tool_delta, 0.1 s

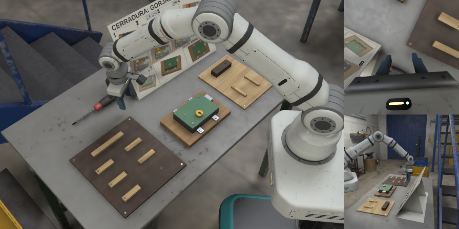R -163 1047 900, 9 99 7, -29 9 -95, 51. Base. Camera 1124, 0 78 62, 100 0 0

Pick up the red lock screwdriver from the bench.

R456497506502501448500 B500500500
